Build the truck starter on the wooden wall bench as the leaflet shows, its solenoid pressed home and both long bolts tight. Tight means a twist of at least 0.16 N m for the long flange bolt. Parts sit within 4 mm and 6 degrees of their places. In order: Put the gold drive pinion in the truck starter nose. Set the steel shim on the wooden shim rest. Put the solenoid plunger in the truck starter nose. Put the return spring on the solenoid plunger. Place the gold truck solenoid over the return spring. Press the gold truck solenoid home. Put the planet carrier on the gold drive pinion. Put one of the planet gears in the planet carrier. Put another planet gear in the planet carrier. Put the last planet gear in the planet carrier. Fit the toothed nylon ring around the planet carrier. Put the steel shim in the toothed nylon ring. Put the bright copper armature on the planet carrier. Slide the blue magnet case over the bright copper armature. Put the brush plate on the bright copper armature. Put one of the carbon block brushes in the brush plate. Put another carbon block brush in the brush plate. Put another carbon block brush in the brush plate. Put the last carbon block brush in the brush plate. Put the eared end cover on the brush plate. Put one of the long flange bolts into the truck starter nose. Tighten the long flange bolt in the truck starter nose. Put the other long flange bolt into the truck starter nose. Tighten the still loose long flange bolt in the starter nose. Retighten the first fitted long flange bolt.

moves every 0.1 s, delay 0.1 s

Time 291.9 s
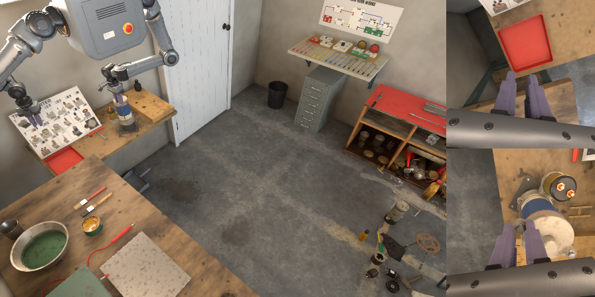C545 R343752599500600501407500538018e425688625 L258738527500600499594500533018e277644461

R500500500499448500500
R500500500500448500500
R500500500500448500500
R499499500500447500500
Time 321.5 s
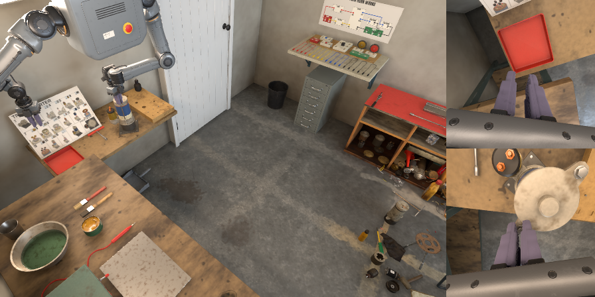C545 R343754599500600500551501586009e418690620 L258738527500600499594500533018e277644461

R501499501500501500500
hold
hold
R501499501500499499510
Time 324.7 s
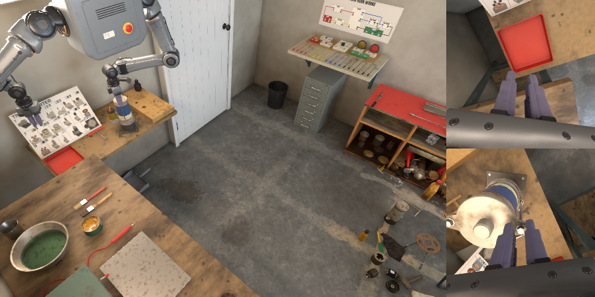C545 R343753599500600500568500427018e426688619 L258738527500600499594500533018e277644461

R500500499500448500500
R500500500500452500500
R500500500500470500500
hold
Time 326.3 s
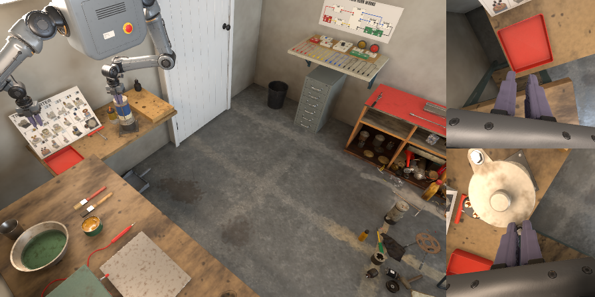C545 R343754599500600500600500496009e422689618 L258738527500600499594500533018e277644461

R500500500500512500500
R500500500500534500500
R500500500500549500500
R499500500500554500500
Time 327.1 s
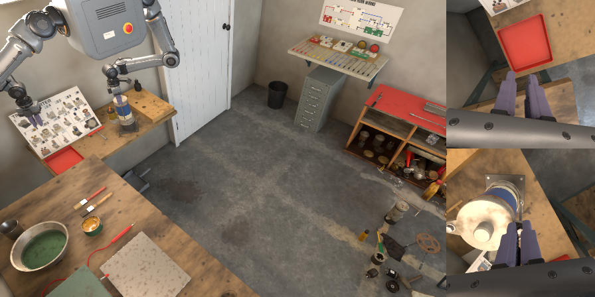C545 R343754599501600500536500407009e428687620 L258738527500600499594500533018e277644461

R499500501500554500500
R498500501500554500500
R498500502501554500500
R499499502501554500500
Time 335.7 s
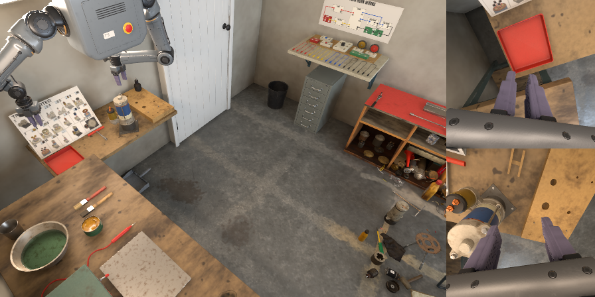C545 R338742644500600500526500597060e418688630 L258738527500600499594500533018e277644461

R504488535e497499510
R503491526e497499508
R502496514e498500505
Re499500502
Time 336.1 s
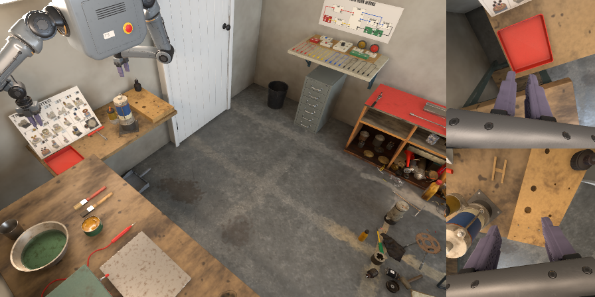C545 R340737660500600500526500597060e417688634 L258738527500600499594500533018e277644461

hold
hold
hold
hold
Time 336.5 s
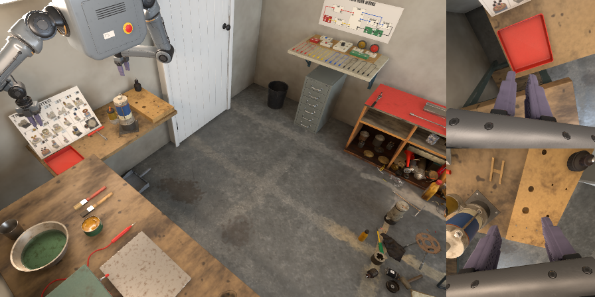C545 R340737661500600500526500597060e417688635 L258738527500600499594500533018e277644461

hold
hold
hold
hold
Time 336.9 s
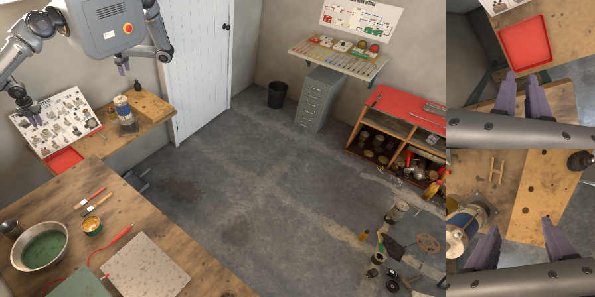C545 R340737661500600500526500597060e417688635 L258738527500600499594500533018e277644461

done
